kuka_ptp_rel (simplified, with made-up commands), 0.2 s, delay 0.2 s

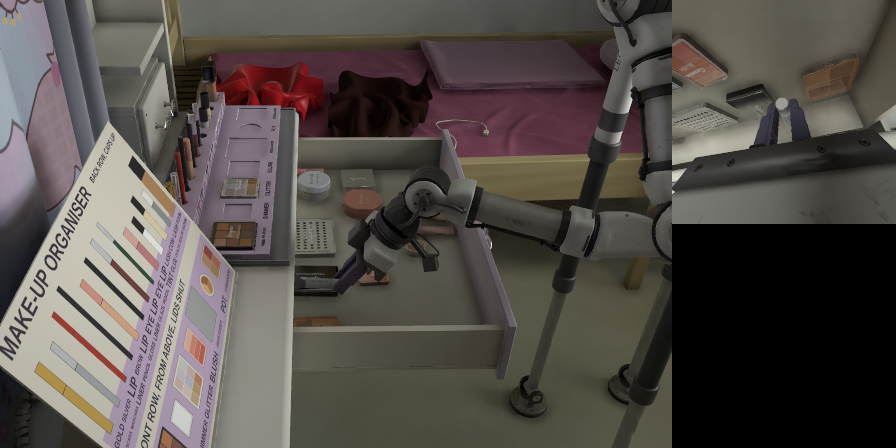R joints -98 41 115 118 152 63 -15, 688 44 61, 55 -14 -83, 27 96 1, 17. Torso joints 664. Base. Camera 884 899 804, -17 -80 -58, -98 20 2

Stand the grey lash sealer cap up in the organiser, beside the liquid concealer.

PTP_REL {A1 12.97, A2 4.49, A3 -5.11, A4 2.56, A5 -5.65, A6 10.18, A7 5.29}
GRIP(11.7)
